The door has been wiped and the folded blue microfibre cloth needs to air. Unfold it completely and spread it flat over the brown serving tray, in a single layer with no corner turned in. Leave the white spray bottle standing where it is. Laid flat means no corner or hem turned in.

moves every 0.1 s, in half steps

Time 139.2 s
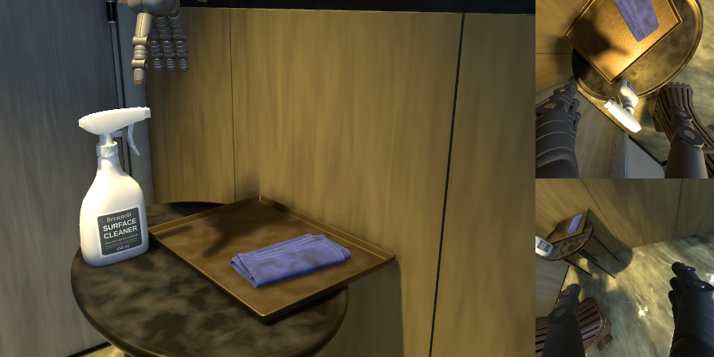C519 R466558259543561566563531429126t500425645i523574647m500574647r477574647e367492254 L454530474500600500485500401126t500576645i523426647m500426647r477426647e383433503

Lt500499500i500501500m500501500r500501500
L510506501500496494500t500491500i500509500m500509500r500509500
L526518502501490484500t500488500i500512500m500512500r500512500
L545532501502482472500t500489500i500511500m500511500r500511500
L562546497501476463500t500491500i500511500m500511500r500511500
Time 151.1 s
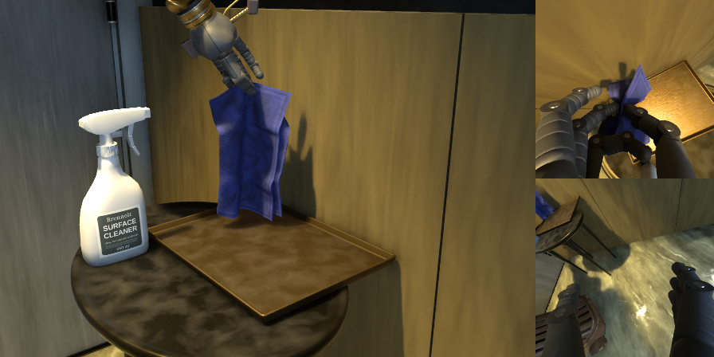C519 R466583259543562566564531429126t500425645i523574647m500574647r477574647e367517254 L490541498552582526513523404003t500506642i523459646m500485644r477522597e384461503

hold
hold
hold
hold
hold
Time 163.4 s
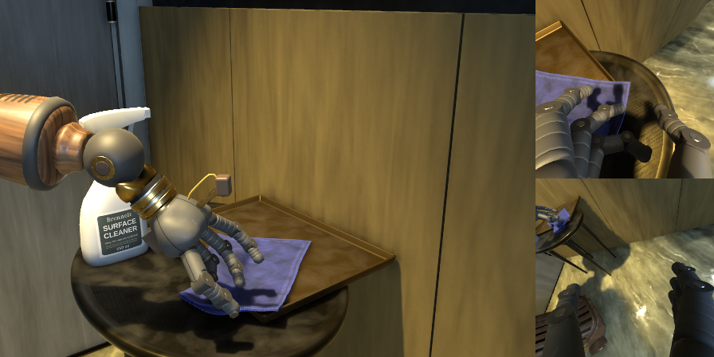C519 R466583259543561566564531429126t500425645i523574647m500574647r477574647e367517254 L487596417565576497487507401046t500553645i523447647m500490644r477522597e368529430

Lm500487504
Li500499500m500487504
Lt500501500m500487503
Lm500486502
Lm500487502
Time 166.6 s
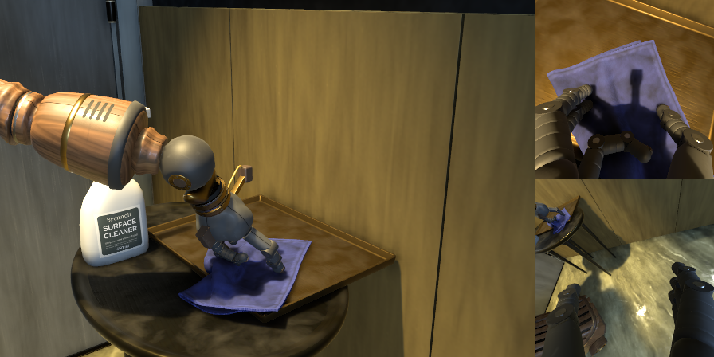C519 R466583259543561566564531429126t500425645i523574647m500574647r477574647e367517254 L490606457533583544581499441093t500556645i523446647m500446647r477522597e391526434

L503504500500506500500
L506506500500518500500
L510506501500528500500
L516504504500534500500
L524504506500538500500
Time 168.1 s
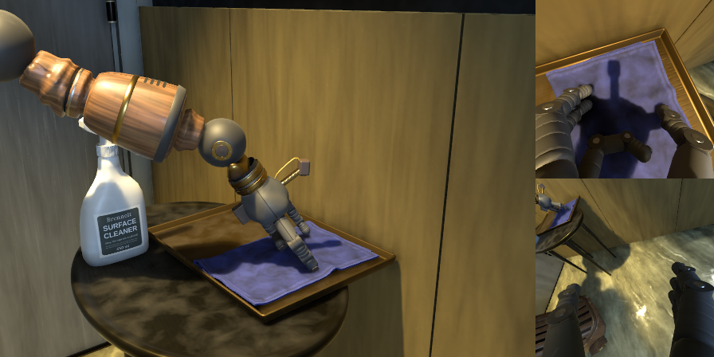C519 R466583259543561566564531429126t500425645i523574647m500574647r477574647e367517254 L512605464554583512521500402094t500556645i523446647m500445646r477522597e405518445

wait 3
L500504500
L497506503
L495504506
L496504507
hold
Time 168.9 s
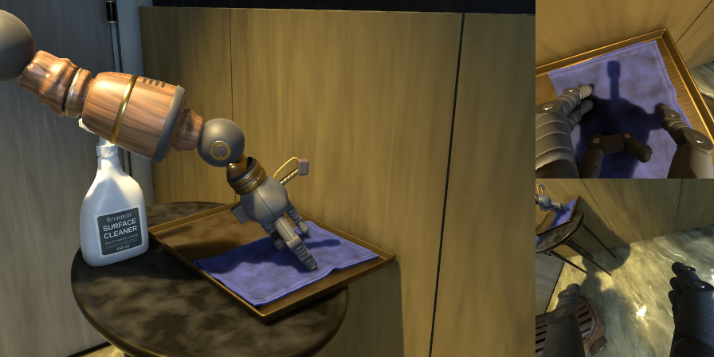C519 R466583259543561566564531429126t500425645i523574647m500574647r477574647e367517254 L512605464555583512521500402093t500557645i523446647m500446646r477522597e405518446

L497504503
hold
hold
L499480499
L495462493500498500500
L490464464503484497500
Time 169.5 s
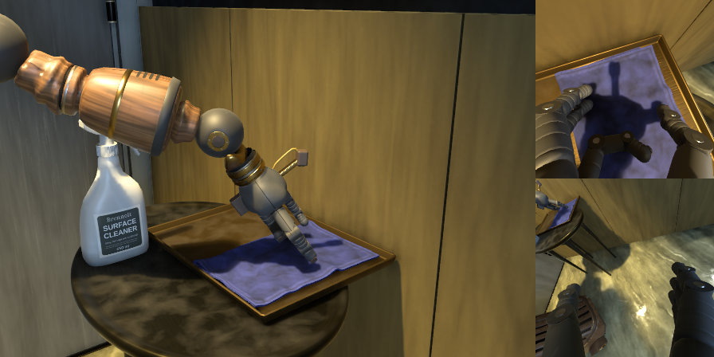C519 R466583259543562566563531429126t500425645i523574647m500574647r477574647e367517254 L511600463554583514523501403093t500556645i523446647m500446646r477522597e401519447

L483478430505468494500
L482488413507462493500
L489494441504474496500
hold
hold
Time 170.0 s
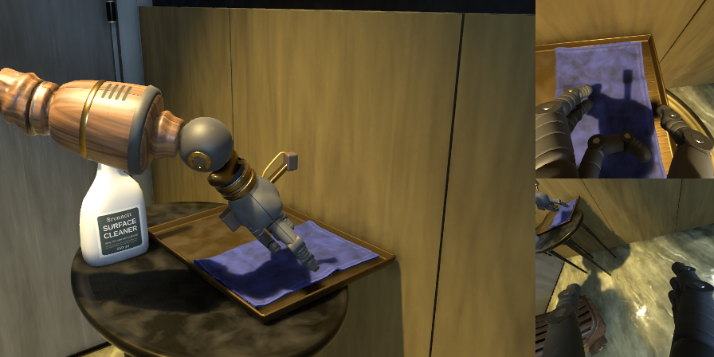C519 R466583259543561566563531429126t500425645i523574647m500574647r477574647e367517254 L508598449553580528544503410093t500556645i523446647m500446646r477522597e396524435

L497500492501494499500
L495498473503488497500
L492496458503482497500
L491496451503478494500
L492498458503482494500
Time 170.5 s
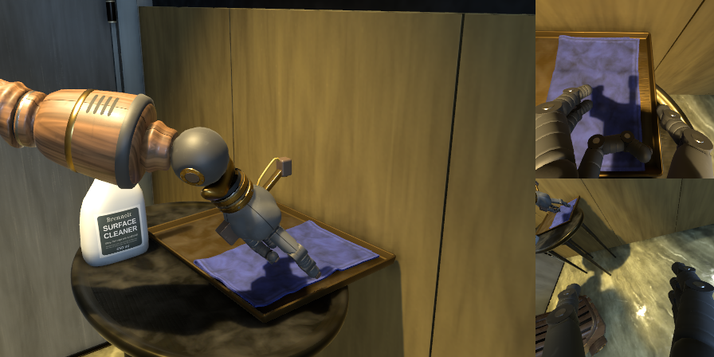C519 R466583259543561566563531429126t500425645i523574647m500574647r477574647e367517254 L506597442551578536555503416093t500556645i523446647m500446646r477522597e395526427

L494498471503486497500
L497498486
hold
hold
hold
Lt500477500i500514500m500514500
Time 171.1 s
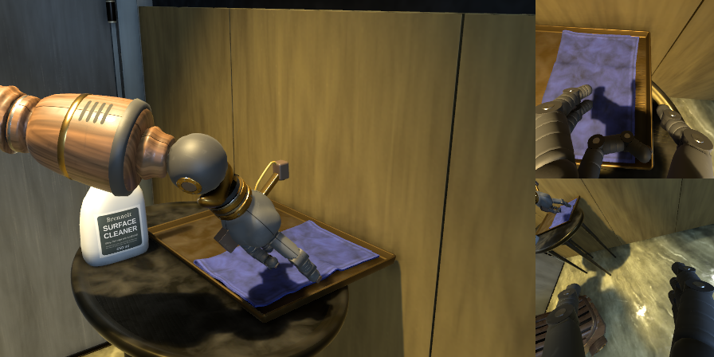C519 R466583259543561566564531429126t500425645i523574647m500574647r477574647e367517254 L506597438550577540560503420093t500556645i523446647m500446646r477522597e395527422

hold
Lt500478500i500514500m500514500
Lt500482500i500512500m500511501
Lt500485500i500511500m500510501
Li500509500m500510500
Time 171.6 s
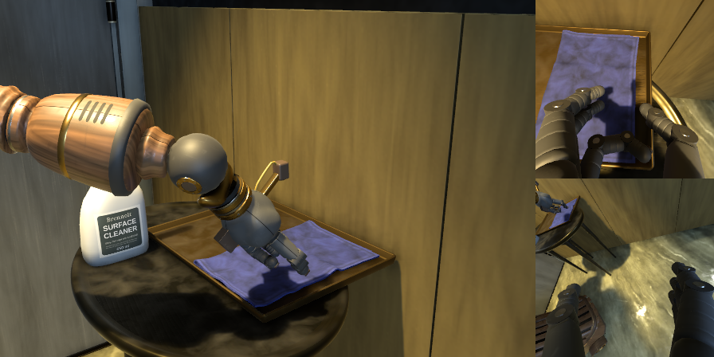C519 R466583259543561566564531429126t500425645i523574647m500574647r477574647e367517254 L506597438550577540560503420047t500529645i523465647m500464647r477522597e395527422

Lm500510500
Lm500510500
Lt500499500m500509500
hold
hold
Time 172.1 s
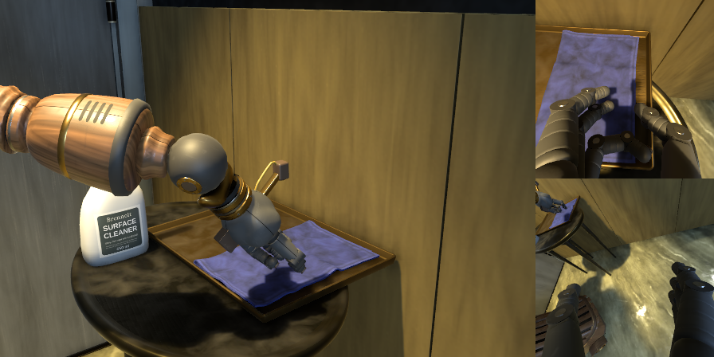C519 R466583259543561566564531429126t500425645i523574647m500574647r477574647e367517254 L506597438550577540560503420028t500523645i523470647m500478647r477522597e395527422

hold
hold
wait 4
L500516497
L501532496499498499500
L501534496
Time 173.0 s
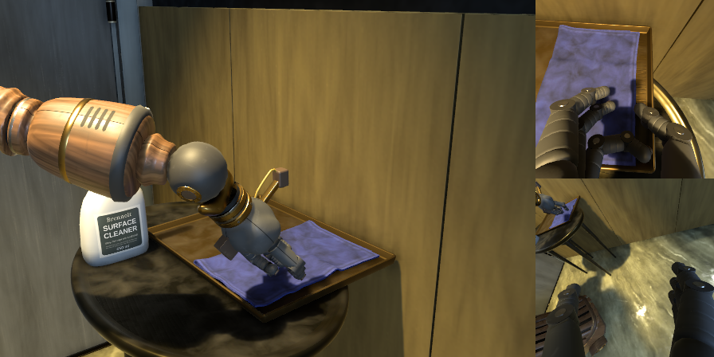C519 R466583259543561566564531429126t500425645i523574647m500574647r477574647e367517254 L505600438550577540560503420026t500523645i523470647m500479647r477522597e397526421

L501530499
L500524500
L500516500
L499508499
hold
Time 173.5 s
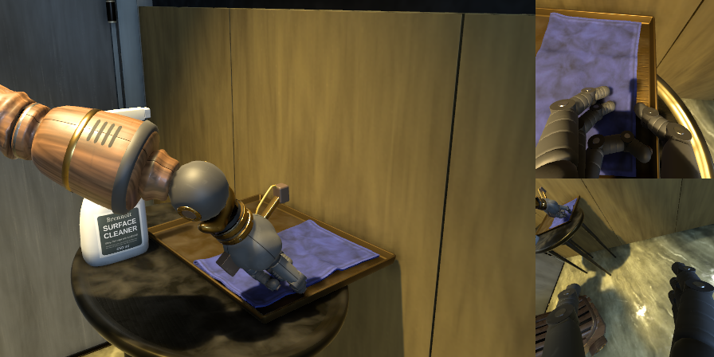C519 R465583259543561566564531429126t500425645i523574647m500574647r477574647e367517254 L506606437550577540561502421026t500522645i523470647m500479647r477522597e399525420

Lt500501500
hold
L497506500
Lm500506501
Lt500496500m500513496
Lt500485498
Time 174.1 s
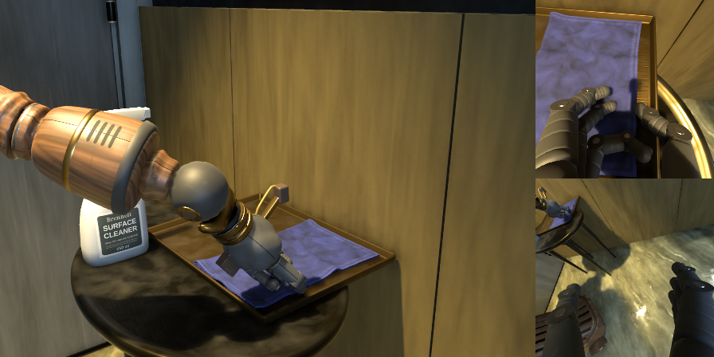C519 R465583259543561566564531429126t500425645i523574647m500574647r477574647e367517254 L506606437550577541561502421023t500522645i523470647m500482647r477522597e399525420

Lm500513496
Lm500512495
Lm500512494
Lm500512494
Lm500512494
Lm500512494
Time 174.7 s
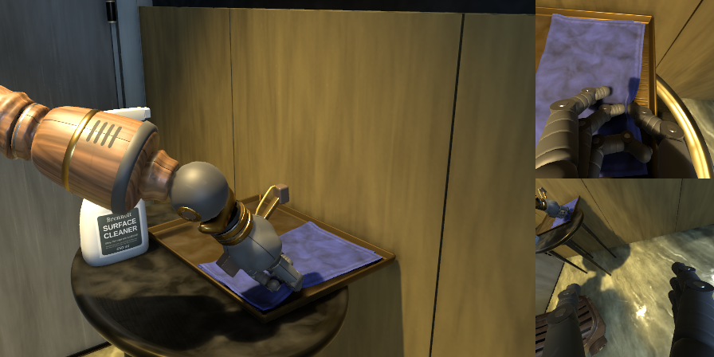C519 R466583259543561566564531429126t500425645i523574647m500574647r477574647e367517254 L506606437550577540561502420002t500512644i523470647m500493643r477522597e399525420

hold
Lt500495498
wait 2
L501490499
L504476496
L508466491
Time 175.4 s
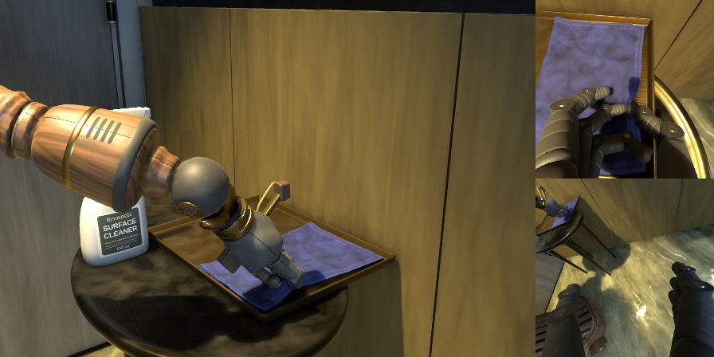C519 R466583259543562566564531429126t500425645i523574647m500574647r477574647e367517254 L506604437550577540561502421001t500513644i523470647m500494643r477522597e399526420

L508466488
L505478491
hold
hold
hold
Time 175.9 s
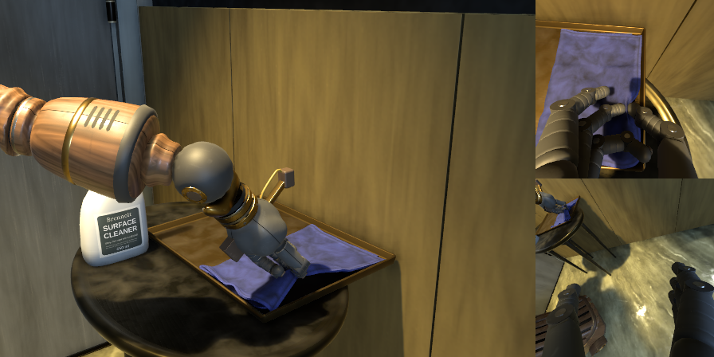C519 R466583259543561566564531429126t500425645i523574647m500574647r477574647e367517254 L508599435550577540561502421001t500513644i523470647m500494643r477522597e398526420

hold
Lt500503501m500504500
Lt500504501m500502502
Lm500501502
Lm500499502
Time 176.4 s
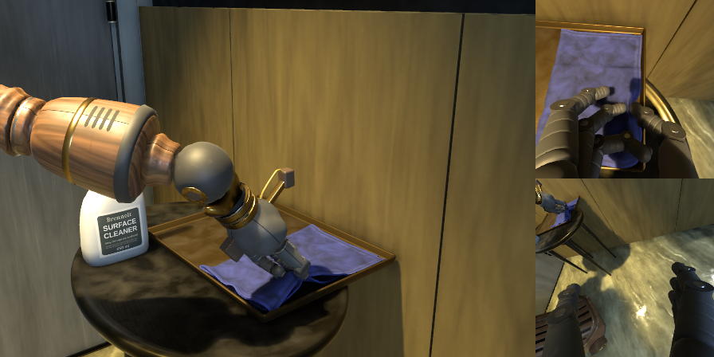C519 R466583259543562566563531429126t500425645i523574647m500574647r477574647e367517254 L508599435550577540561502421004t500516645i523470647m500495645r477522597e398526420

Lm500499501
hold
hold
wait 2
Lt500481493m500508496
hold
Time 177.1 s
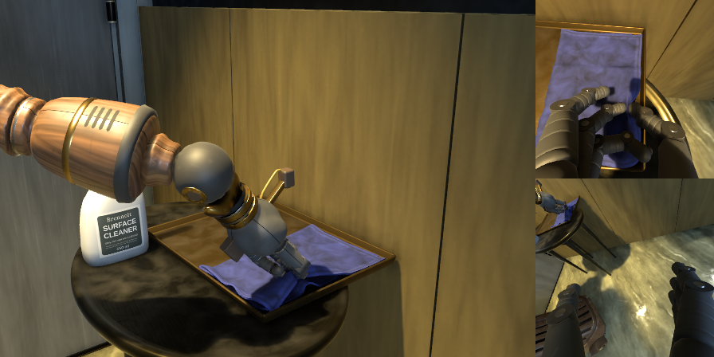C519 R466583259543561566564531429126t500425645i523574647m500574647r477574647e367517254 L508599435550577540561502421001t500512644i523470647m500494645r477522597e398526420

Lt500482493m500507496
Lm500509495
hold
Lm500511495
Lm500512494
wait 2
L493482507
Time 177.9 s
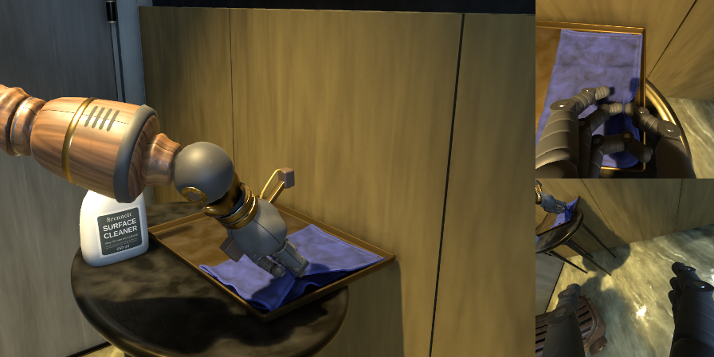C519 R466583259543561566564531429126t500425645i523574647m500574647r477574647e367517254 L507599435550577540561502421001t500509644i523470647m500490644r477522597e398526420

L488460516
L479442526
L472430537
L467428545
L464434548
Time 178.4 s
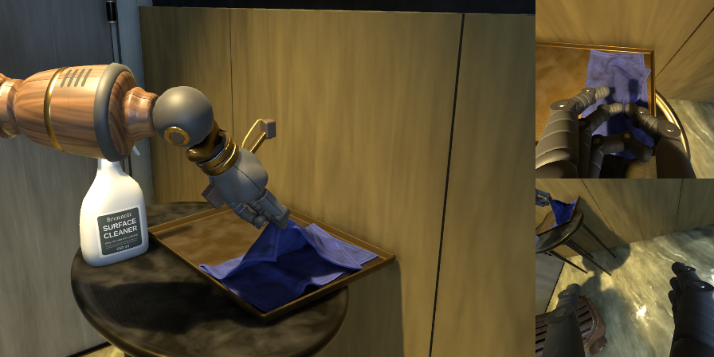C519 R466583259543561566564531429126t500425645i523574647m500574647r477574647e367517254 L501583443550577540561502420001t500509644i523470647m500490644r477522597e388527429

L459444554
L453456563501500501500
L449466567507500504500
L448476569512500508500
L451490569518500513500
